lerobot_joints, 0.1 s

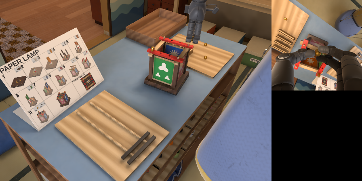R joints 102 56 -115 121 -73 -3 19, 627 -338 268, 1 0 -100, -70 71 -1, 4, tips 0 -15 158, 15 13 160, -15 9 159. Torso joints 911. Base. Camera 29 404 797, 60 -43 -68, -58 -81 0
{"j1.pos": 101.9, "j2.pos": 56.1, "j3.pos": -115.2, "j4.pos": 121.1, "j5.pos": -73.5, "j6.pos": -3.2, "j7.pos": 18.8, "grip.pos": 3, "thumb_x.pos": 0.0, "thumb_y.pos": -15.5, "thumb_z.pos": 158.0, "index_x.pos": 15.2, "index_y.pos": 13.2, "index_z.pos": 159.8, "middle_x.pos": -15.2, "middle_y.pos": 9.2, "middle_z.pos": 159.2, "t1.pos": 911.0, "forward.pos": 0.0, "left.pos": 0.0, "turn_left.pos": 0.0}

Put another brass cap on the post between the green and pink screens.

{"j1.pos": 100.9, "j2.pos": 51.4, "j3.pos": -114.4, "j4.pos": 122.4, "j5.pos": -72.9, "j6.pos": -3.2, "j7.pos": 29.2, "grip.pos": 0, "thumb_x.pos": 0.0, "thumb_y.pos": -12.4, "thumb_z.pos": 156.2, "index_x.pos": 15.2, "index_y.pos": 7.5, "index_z.pos": 156.9, "middle_x.pos": -15.2, "middle_y.pos": 7.1, "middle_z.pos": 158.2, "t1.pos": 917.8, "forward.pos": 0.0, "left.pos": 0.0, "turn_left.pos": 0.0}
